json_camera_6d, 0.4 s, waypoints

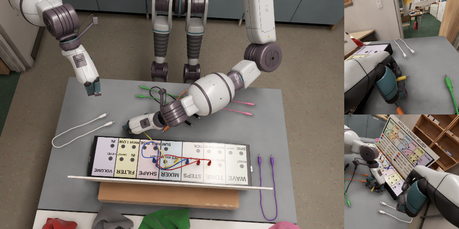R -278 -100 1058, -4 43 90, 39 84 -38, 6, tips 24 39 134, 26 78 135, 9 54 93. L -149 45 1299, -19 12 97, 91 -36 22, 11, tips 25 -36 132, 26 -81 135, 9 -55 93. Base. Camera 1194, 3 -43 -90
{"right": {"position": [-0.278, -0.100, 1.058], "rotation": [0.920, -0.338, 0.198, 0.390, 0.838, -0.382], "gripper": 0.006, "thumb": [0.024, 0.039, 0.134], "index": [0.026, 0.078, 0.135], "middle": [0.009, 0.054, 0.093]}, "left": {"position": [-0.149, 0.045, 1.299], "rotation": [-0.374, -0.926, 0.041, 0.908, -0.357, 0.219], "gripper": 0.011, "thumb": [0.025, -0.036, 0.132], "index": [0.026, -0.081, 0.135], "middle": [0.009, -0.055, 0.093]}, "base": [0.000, 0.000, 0.000]}

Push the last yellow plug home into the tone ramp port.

{"right": {"position": [-0.279, -0.099, 1.058], "rotation": [0.920, -0.338, 0.198, 0.390, 0.838, -0.383], "gripper": 0.007, "thumb": [0.024, 0.038, 0.134], "index": [0.026, 0.078, 0.135], "middle": [0.009, 0.054, 0.093]}, "left": {"position": [-0.150, 0.048, 1.304], "rotation": [-0.373, -0.927, 0.041, 0.908, -0.356, 0.221], "gripper": 0.006, "thumb": [0.024, -0.040, 0.133], "index": [0.026, -0.077, 0.135], "middle": [0.009, -0.055, 0.093]}, "base": [0.000, 0.000, 0.000]}
